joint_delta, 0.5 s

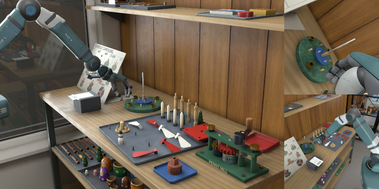R joints 26 39 103 -9 -21, 635 -278 98, 9 -29 -95, 98 -16 14, 25, tips 15 27 124, 23 67 126, 7 67 125. Torso joints 637. Base. Camera -561 -1386 637, 73 61 -31, 63 -78 -3

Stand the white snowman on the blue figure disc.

R638444589498657499t500501500i500500500m500500500
